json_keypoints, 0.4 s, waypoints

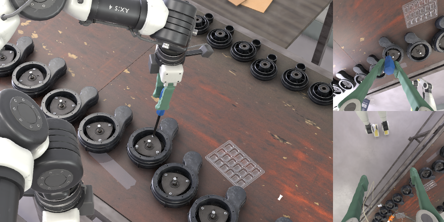R 424 85 405, 0 0 -100, 0 100 0, 124. L 631 566 196, -10 5 -99, 5 -100 -6, 23. Camera 503 -343 1241, 10 64 -77, 99 -12 3
{"right": {"points": [423.6, 84.6, 525.3, 423.7, 12.9, 405.1, 424.0, 156.9, 405.4]}, "left": {"points": [642.7, 559.7, 315.4, 632.2, 544.7, 194.8, 630.0, 587.7, 197.4]}}

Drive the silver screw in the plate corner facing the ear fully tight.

{"right": {"points": [424.3, 85.7, 525.3, 424.4, 13.9, 405.2, 424.6, 157.9, 405.4]}, "left": {"points": [644.3, 561.7, 311.0, 626.3, 561.2, 191.9, 638.7, 576.8, 191.7]}}
